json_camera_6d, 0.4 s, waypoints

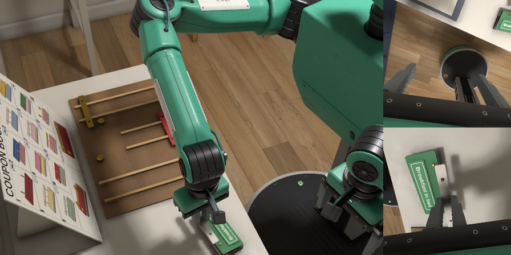R 21 203 1152, 0 65 76, -86 39 -33, 15. L 283 179 944, 0 66 75, -55 -63 56, 110. Base. Camera 1059, 0 -66 -75
{"right": {"position": [0.021, 0.203, 1.152], "rotation": [0.510, 0.652, -0.561, -0.860, 0.387, -0.333], "gripper": 0.015}, "left": {"position": [0.283, 0.179, 0.944], "rotation": [-0.838, 0.410, -0.359, -0.545, -0.627, 0.556], "gripper": 0.110}, "base": [0.000, 0.000, 0.000]}

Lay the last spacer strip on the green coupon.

{"right": {"position": [0.033, 0.224, 1.146], "rotation": [0.525, 0.641, -0.560, -0.851, 0.395, -0.345], "gripper": 0.008}, "left": {"position": [0.282, 0.178, 0.945], "rotation": [-0.838, 0.409, -0.360, -0.545, -0.627, 0.557], "gripper": 0.110}, "base": [0.000, 0.000, 0.000]}
